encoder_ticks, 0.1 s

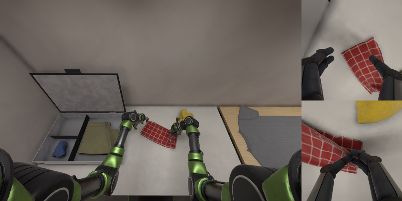R joints 7 -1 90 41 -88 83, 472 -195 79, 8 0 -100, -5 -100 -1, 0, tips 0 -7 146, 12 5 147, -12 5 147. L joints -11 3 89 32 -61 121, 538 81 106, 11 0 -99, 50 -87 6, 86, tips 0 52 145, 12 -52 147, -12 -51 147. Torso joints 780. Base. Head 0 52. Camera 109 0 979, 62 0 -79, 0 -100 0
2128,2035,3072,2511,1043,2992,0,0,-7,146,12,5,147,-12,5,147,1921,2087,3057,2416,1348,3428,86,0,52,145,12,-52,147,-12,-51,147,780,0,0,2048,2049,2639

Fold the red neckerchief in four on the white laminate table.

2133,1991,3136,2512,1038,3001,0,0,9,139,12,-6,142,-12,-6,142,1921,2087,3056,2416,1349,3428,86,0,52,145,12,-51,147,-12,-51,147,780,0,0,2048,2050,2639
